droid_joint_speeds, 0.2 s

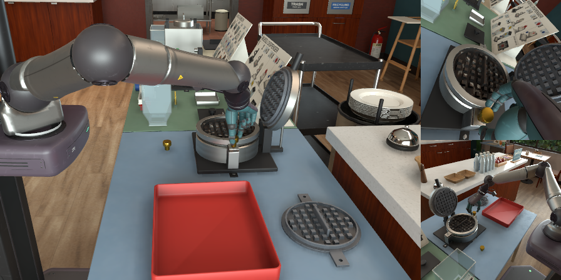R joints 43 68 73 93 -43 43 -42, 559 123 113, 0 -1 -100, 30 95 -1, 33, tips 16 23 124, 23 71 125, 6 71 125, -10 41 63, -22 40 56. Torso joints 637. Base. Camera 468 -865 581, 2 90 -44, 100 -1 2

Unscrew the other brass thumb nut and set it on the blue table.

[-0.48, -1.08, -1.03, 0.55, -0.07, -1.28, 1.97, 0.66, 0.000, 0.000, 0.000, 0.000, 0.000, 0.000, 0.000, 0.000, 0.000, 0.000, -0.008, 0.001, -0.002, 0.000, 0.011, -0.001, 0.000, 0.000, 0.00]
